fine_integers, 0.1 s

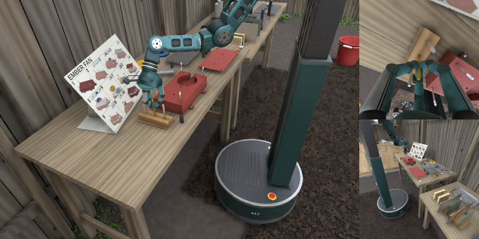R 505 297 915, -1 0 -100, -26 -96 0, 3, tips 0 -11 152, 8 5 152, -8 5 152. Base. Camera 161 1105 1543, 22 -74 -64, -97 -23 -6
50526,29727,91473,-31097,4187,98,321,0,-1052,15185,823,475,15223,-839,484,15220,0,0,0

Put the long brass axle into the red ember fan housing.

50530,29726,91510,-31093,4187,92,0,0,-370,14836,-195,-77,14595,65,-18,14728,0,0,0
